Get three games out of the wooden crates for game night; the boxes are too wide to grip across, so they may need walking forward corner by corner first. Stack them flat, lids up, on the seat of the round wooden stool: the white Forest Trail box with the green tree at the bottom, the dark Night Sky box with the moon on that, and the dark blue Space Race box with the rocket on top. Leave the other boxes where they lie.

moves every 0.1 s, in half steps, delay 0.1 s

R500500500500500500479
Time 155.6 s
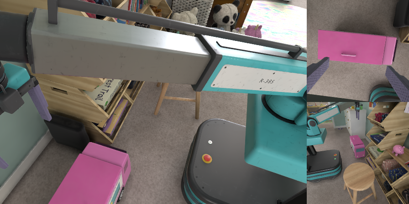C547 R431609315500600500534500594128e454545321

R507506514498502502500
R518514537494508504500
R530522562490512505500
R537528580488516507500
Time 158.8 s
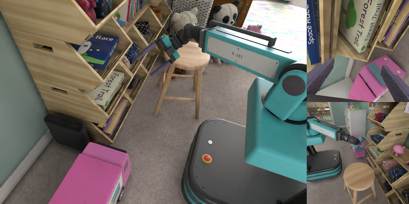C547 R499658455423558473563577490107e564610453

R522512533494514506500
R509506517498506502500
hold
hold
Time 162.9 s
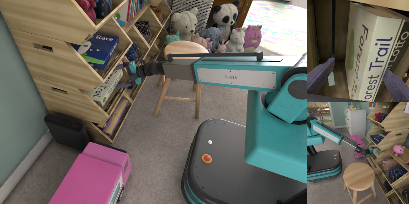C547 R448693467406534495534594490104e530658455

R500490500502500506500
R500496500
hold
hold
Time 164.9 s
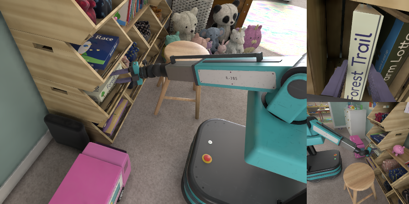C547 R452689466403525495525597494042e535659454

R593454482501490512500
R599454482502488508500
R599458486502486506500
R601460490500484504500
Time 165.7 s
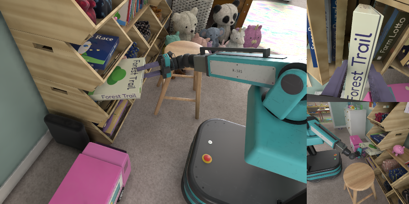C547 R493673461406520473521598499042e569647460

R606478478493476512500
R608480478493480514500
R607482484495484514500
R605486492495490514500
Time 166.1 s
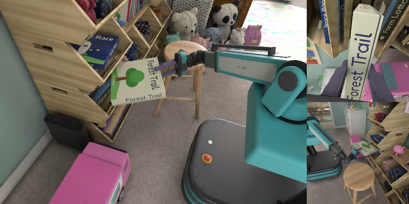C547 R516668456411514456516599499042e585647466

R592488500495496514500
R572490502497498512500
R544494503
R518496501500500506500
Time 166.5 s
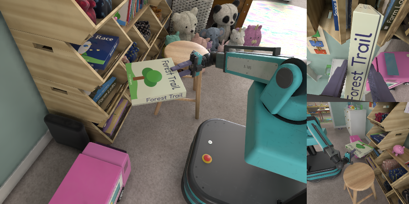C547 R535666456413507452509600498042e600649468

hold
R500498502498500506500
R500498502
hold
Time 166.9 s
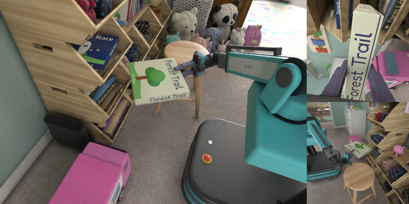C547 R538666456413506452508600498042e602650468

R514494503498502506500
R537492510498504508500
R561490522499508510500
R578490537501512510500
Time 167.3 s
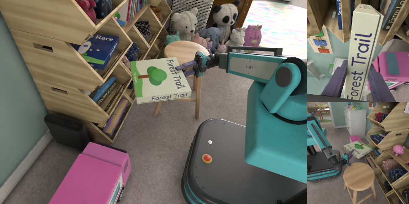C547 R541666457412503453505600497042e606651469

R585490547502516508500
R585492557502520506500
R582490563502522506500
R580490567502524504500
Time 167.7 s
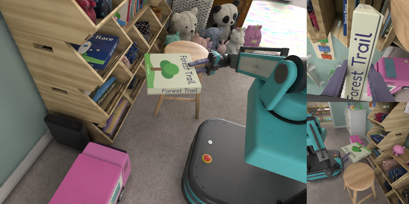C547 R559664466407501463501600499042e623651471

R580490569500526504500
R578488571500530504500
R578488575500530504500
R577488577500532504500
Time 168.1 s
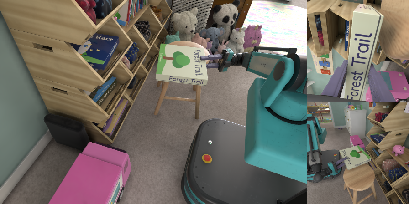C547 R576663481402500482500600500042e641650472

R577492577500532504500
R577498577500532504500
R571512576500530504500
R564530570500528504500
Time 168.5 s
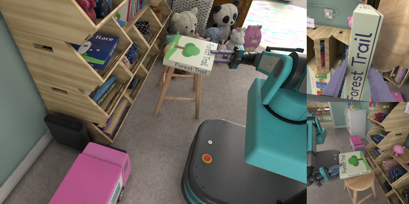C547 R591662495400500503500600500042e656650472

R547542553500520502500
R524542530500510502500
R507530510
R500514502
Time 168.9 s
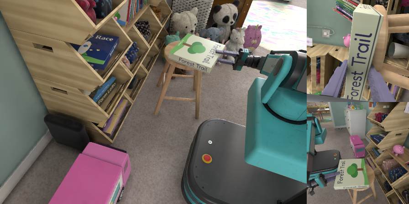C547 R603670508402500521500600499042e663657473

hold
hold
R500498500
R500498500500500504500
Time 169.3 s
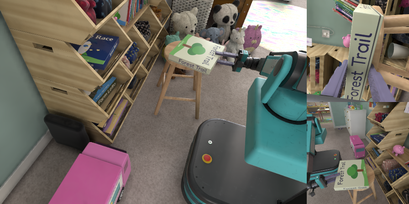C547 R603671508402500521500600500042e664659474

hold
hold
hold
hold
hold
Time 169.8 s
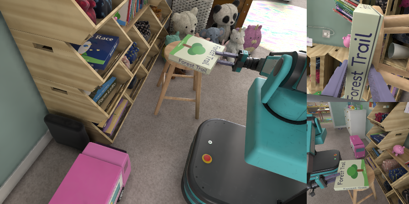C547 R603671508402499521499600500042e664659474

hold
R500500500500500500516
hold
hold
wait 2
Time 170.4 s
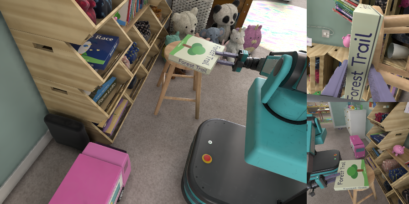C547 R603671508402500521500600500042e664659474

hold
R504500496
R523500485500500498500
R542500472
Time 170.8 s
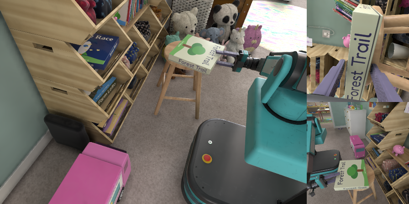C547 R603671508402499521499600500058e664659473

R542498462
R529494458
R505476458
R484460465
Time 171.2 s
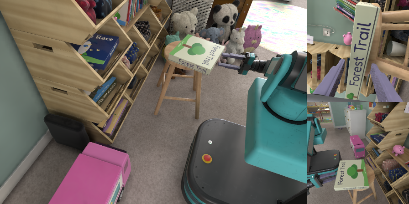C547 R611671501402500521500600500058e670658467

R475462478
R474476492
R480490501
R486498505
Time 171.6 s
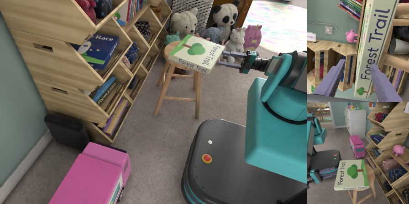C547 R608664496402500521500600500058e666651461

R490500507
R488500507
R479500513
R471500516
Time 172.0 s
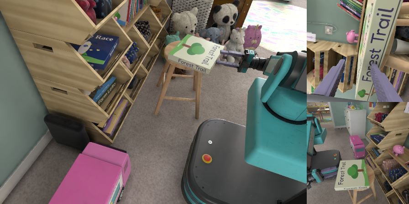C547 R605664497402500521500600500058e664651463

R467500518
R469500518
R469500518
R471500518
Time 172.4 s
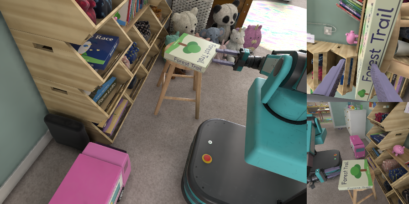C547 R599664500402500521500600500058e659651466

R469500518
R473500516
R483500509
hold
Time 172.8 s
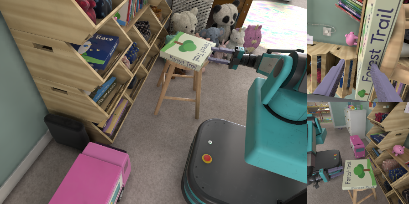C547 R592664504402500521500600500058e654651469

R498500500
hold
R502496496500500500460
R511482479498496498460
R515464459496492494460
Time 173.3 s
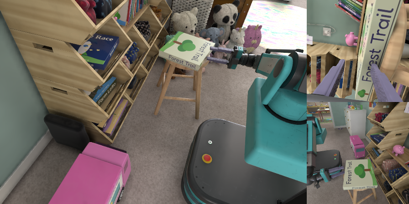C547 R592664504402500521500600500058e654651469

R493444447497488488500
R459436443495482486460
R427448455493480484472
R406466470493480484500
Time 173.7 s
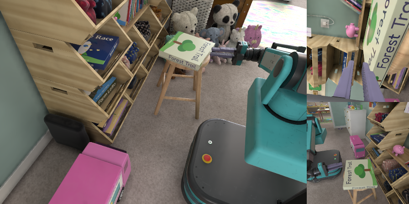C547 R590653494401508513508600497018e652637464

R395482480493480486500
R393494485495482486500
R392502489495484486500
R392504489495484486500
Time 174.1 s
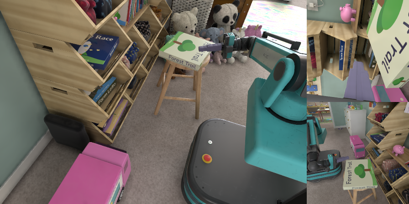C547 R568649489402521498521598495000e634625467

R391506487495484488500
R391508487495486488500
R393512483495490488500
R393514479497492488500
